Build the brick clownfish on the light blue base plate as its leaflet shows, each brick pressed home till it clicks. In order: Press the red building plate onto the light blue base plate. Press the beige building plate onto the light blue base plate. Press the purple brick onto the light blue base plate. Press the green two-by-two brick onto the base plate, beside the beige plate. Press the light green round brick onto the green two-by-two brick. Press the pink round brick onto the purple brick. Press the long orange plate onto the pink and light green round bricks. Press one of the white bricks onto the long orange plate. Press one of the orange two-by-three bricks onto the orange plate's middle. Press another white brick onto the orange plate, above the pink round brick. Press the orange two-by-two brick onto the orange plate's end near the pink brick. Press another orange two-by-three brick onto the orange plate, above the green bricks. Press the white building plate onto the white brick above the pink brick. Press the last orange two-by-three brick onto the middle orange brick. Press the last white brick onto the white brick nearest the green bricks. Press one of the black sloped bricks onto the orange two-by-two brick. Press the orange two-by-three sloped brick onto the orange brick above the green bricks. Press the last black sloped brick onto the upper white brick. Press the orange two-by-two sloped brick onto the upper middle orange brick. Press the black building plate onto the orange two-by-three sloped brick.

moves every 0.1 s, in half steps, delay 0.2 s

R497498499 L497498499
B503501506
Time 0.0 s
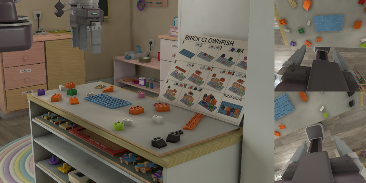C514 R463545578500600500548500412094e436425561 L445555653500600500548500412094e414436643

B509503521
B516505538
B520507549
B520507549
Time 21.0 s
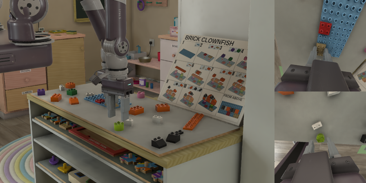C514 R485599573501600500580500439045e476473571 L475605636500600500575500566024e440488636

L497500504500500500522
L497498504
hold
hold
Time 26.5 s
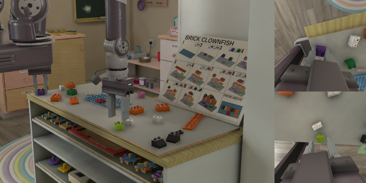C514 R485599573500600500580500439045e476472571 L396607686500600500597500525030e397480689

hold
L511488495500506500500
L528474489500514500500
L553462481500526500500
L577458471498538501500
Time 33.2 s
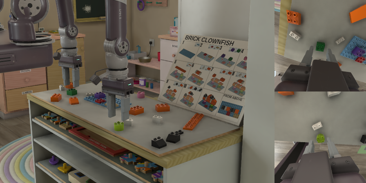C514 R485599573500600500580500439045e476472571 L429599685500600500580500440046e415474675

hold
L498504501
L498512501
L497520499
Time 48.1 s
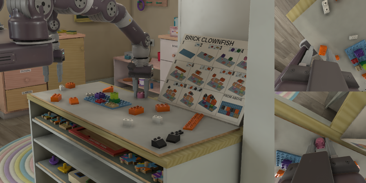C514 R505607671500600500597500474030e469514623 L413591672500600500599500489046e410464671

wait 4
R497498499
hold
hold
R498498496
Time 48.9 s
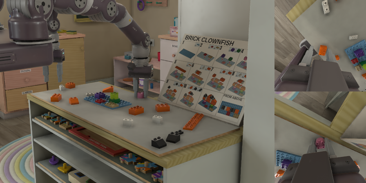C514 R504607671500600499597500474030e469514623 L413591672500600500599500489046e410464671

hold
R496496497
R487486495500506500500
R470472492500512500500
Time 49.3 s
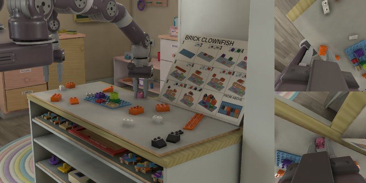C514 R504607671500600500597500474030e469514623 L413591672500600500599500489046e410464671

R440454487500524500500
R412444483501534502500
R387454477501544502500
R374474474498550501500
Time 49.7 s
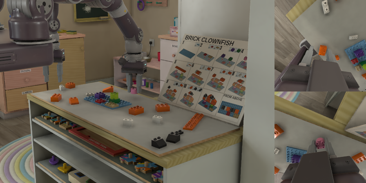C514 R493599669501600501591500459030e464496624 L413591672500600500599500489046e410464671

R380488478498546501500
R397496481499540503500
R429500486499530503500
R457502490499518503500
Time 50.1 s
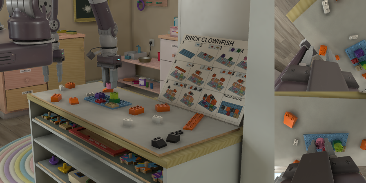C514 R468596665501600500572499431030e451483626 L412591672500600500599500489046e411464671

R479508493
R492512497
R499508498
hold
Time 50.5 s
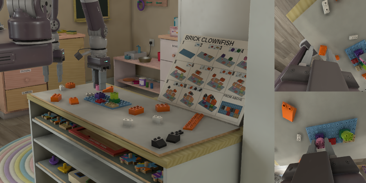C514 R462597664500600500566500425030e448483627 L413591672500600500599500489046e411464671

hold
R499498498
hold
R500502500500502500500
R500504500
R499506498
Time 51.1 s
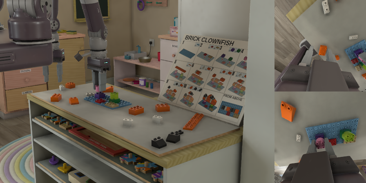C514 R462598664500600500566500425030e448484627 L413591672500600500599500489046e411464671

R499506498
R502504499
R502502499
R499502498
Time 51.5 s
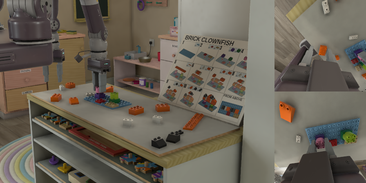C514 R462599664500600499566500425030e448485627 L413591672500600500599500489046e411464671

R495500498
R496498495
R499500494
hold
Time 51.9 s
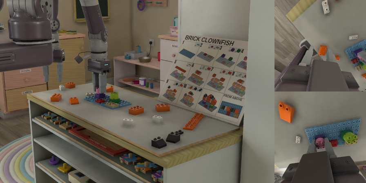C514 R462600664500600500566500425030e448485627 L413591672500600500599500489046e411464671

R501502497
R502510499
R502516499
R502514499
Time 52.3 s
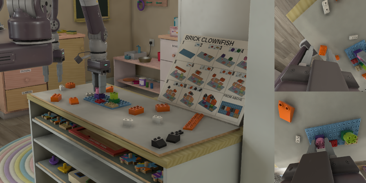C514 R462600664500600500566500425030e448486627 L412591672500600500599500489046e411464671

hold
hold
R501504497
R501498497502500499516
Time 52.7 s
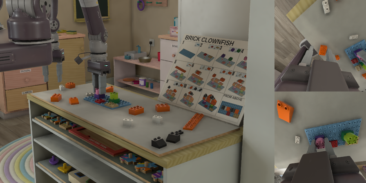C514 R462601664500600499566500425030e448486628 L412591672500600500599500489046e411464671

hold
R499496498
hold
R499494498 L498498496
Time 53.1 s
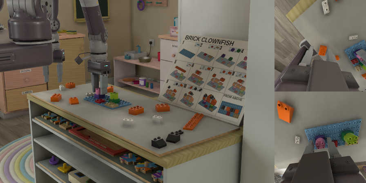C514 R462601664500600500566500425046e448486627 L413591672500600500599500489046e411464671

R499486498 L501498488
R501474497 L507500479
R510458488500498500500 L513504463
R523446478500496500500 L516512455
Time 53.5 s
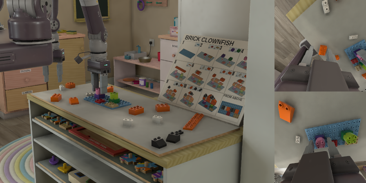C514 R462599664500600500566500425046e448483627 L413591671500600500599500489046e412464669

R543458461500494500500 L513524463
R563478443500490500500 L508532476
R584490426500488500500 L504528489
R595496416498486501500 L501520497
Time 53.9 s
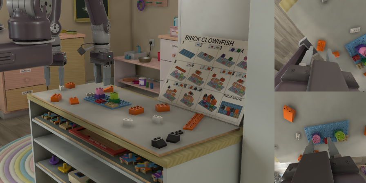C514 R469590658500600501569500427046e453475621 L416595663500600500599500489046e418469664

R599498410497484499500
R600500409499484498500 L499502498
R600500409499486498500
R600500409499486498500
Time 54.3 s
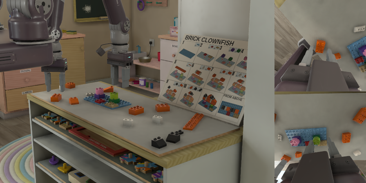C514 R490589640499600500576501435046e467473610 L416599663500600500599500489046e419472665

R600500409499484498500
R600500409499484498500
R601498411499484498500 L497498499
R601498411499484498500
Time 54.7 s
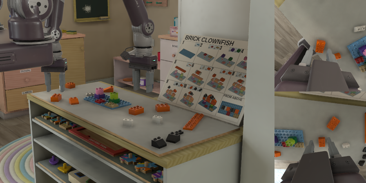C514 R511590621499600501583501444046e481475596 L416599663500600500599500489046e419472665

R601498411496486497500
R599500412496486497500
R590504421499486498500
R575510435499488498500
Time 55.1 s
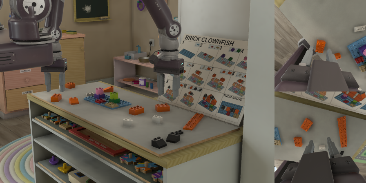C514 R533589602499600500589501454046e491481584 L416599663500600500599500489046e419472665

R552524455499492498500
R531538472499496498500
R514536487
R503526496
